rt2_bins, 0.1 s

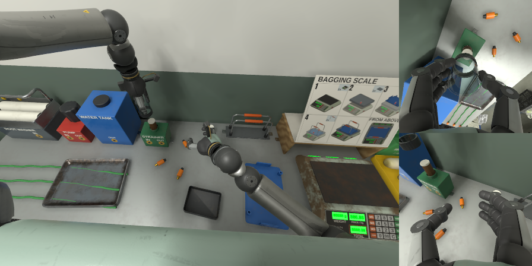R 505 28 961, 71 42 -56, 51 -86 0, 52, tips 0 -36 145, 23 34 146, 0 34 146, -23 34 146. L 607 271 1036, 3 1 -100, -92 -40 -4, 51, tips 0 33 145, 23 -27 146, 0 -36 147, -23 -28 146. Base. Head 3 54. Camera 128 3 1515, 58 3 -81, 5 -100 0

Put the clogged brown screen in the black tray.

0 134 147 128 127 129 133 149 128 128 128 128 128 128 128 128 128 128 128 128 125 143 136 135 109 128 183 128 128 128 128 128 128 128 128 128 128 128 128 128 128 128 128 128
